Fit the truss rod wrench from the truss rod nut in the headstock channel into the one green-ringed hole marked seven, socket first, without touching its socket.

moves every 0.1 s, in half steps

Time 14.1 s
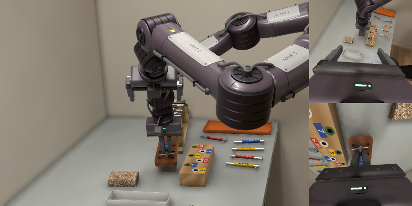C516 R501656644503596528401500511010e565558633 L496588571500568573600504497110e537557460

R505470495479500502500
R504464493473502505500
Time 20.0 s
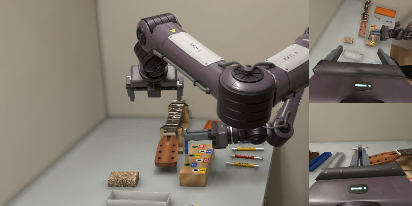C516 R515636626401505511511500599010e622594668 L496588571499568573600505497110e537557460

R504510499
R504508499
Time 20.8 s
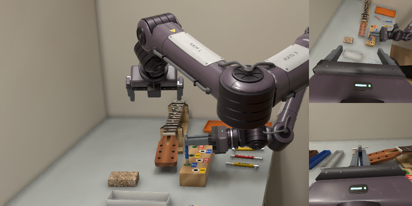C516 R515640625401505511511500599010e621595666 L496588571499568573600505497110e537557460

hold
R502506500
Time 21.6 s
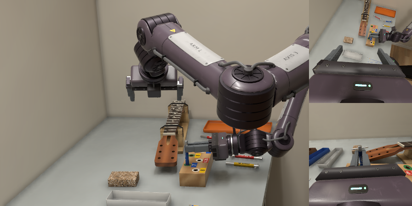C516 R515646626401505511511500599010e621598664 L496588571499568573600505497110e537557460

R502508500
R502506500
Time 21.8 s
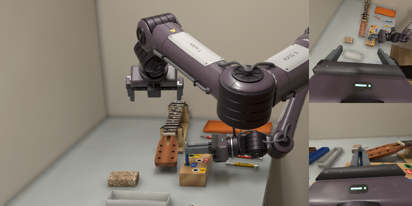C516 R515647626401505511511500599010e621599663 L496588571499568573600504497110e537557460

R504506501
hold
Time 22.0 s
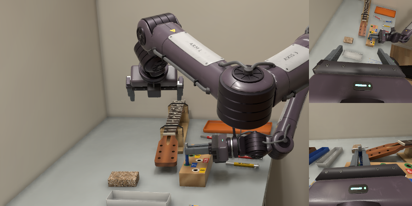C516 R515648626401505511511500599010e621599663 L496588571499568573600505497110e537557460

hold
hold
R502504498500500498520
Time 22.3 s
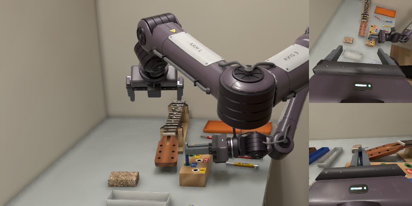C516 R515648626401504511511500599010e621599662 L496588571499568573600505497110e537557460

hold
hold
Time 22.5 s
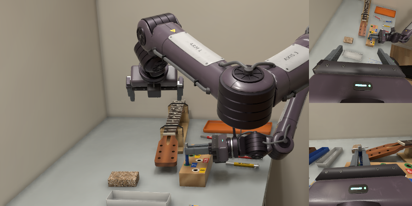C516 R515648625401505511511500599017e621599662 L496588571499568573600505497110e537557460

hold
hold
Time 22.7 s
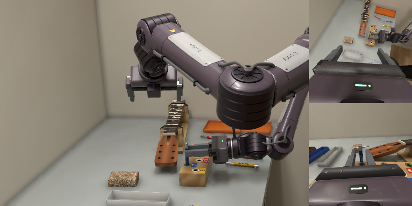C516 R515648625401505511511500599030e621599662 L496588571500568573600504497110e537557460

hold
R508498502
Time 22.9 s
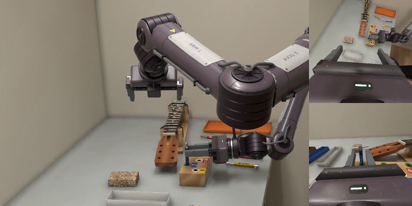C516 R515648625401505511511500599030e621599662 L496588571499568573600505497110e537557460

R514498501
R527496497
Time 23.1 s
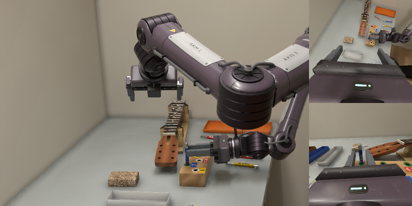C516 R517648625401505511511500599030e621599663 L496588571499568573600505497110e537557460

R542494496
R550486496
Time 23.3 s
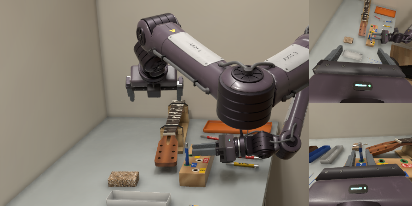C516 R522648625401506511511500599030e624599664 L496588571499568573600504497110e537557460

R554474495
R550466494
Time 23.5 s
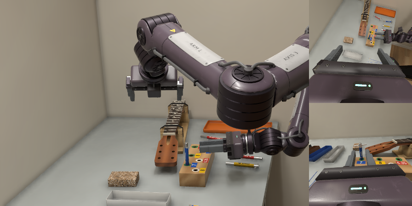C516 R528644624401506511511500599030e627597666 L496588571499568573600505496110e537557460

R542460496e533488517
R527464497
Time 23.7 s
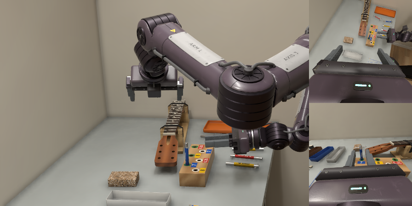C516 R532640624401506511511500599030e631596668 L496588571499568573600504497110e537557460

R517474497
R508484500
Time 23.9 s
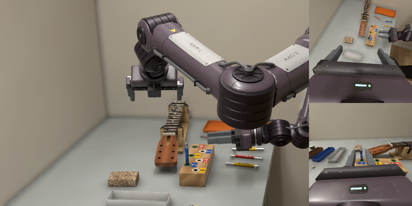C516 R533638624401506511511500599030e633595669 L496588571499568573600504497110e537557460

R502492500
hold
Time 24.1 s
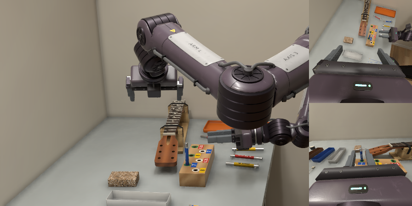C516 R533637624401505511511500599030e633595669 L496588571499568573600504497110e536557460

hold
hold
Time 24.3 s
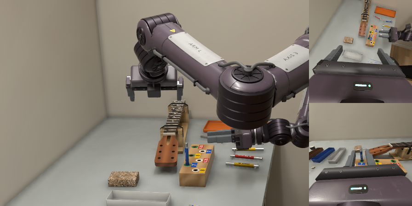C516 R533637624401505511511500599030e633595669 L496588571499568573600504497110e536557460

hold
hold
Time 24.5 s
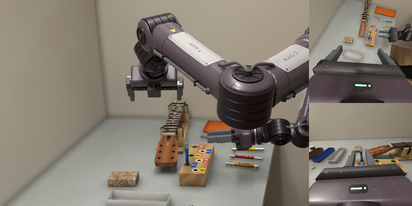C516 R533637624401505511511500599030e633595669 L496588571499568573600505497110e537557460

hold
hold
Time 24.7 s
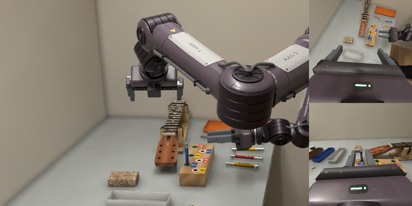C516 R533637624401505511511500599030e633595669 L496588571499568573600505497110e537557460

hold
hold
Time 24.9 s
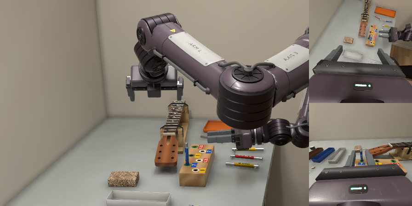C516 R533637624401505511511500599030e633595669 L496588571499568573600505497110e537557460

done
